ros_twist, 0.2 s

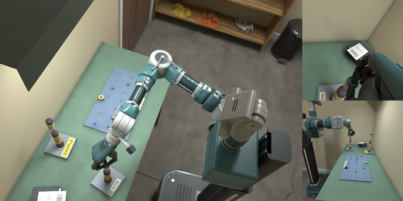R 486 129 218, -16 17 -97, 75 66 -1, 12, tips 17 28 106, 17 65 107, 6 44 68, -10 41 60, -21 40 54. Camera 335 460 1332, 3 -52 -85, -97 -22 10

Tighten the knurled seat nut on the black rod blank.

twist: {linear: {x: 0.003, y: 0.000, z: 0.003}, angular: {x: -0.04, y: -0.02, z: -1.60}}
gripper: {position: 0.000}
thumb: {thumb_x: 0.002, thumb_y: 0.005, thumb_z: 0.000}
index: {index_x: 0.001, index_y: -0.010, index_z: -0.003}
middle: {middle_x: 0.000, middle_y: 0.000, middle_z: 0.000}
ring: {ring_x: 0.000, ring_y: 0.000, ring_z: 0.000}
little: {little_x: -0.002, little_y: 0.000, little_z: -0.005}
